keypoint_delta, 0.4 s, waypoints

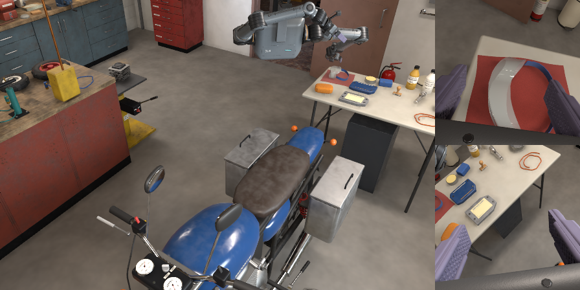R 714 831 2130, 73 65 22, 28 0 -96, 94. L 948 1300 2839, 41 62 67, 86 0 -52, 94. Base. Camera 1466, -1 61 79, 100 1 0

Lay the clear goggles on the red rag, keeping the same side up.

R500500500500500500500500500 L490465483500501499500501499 B500500500
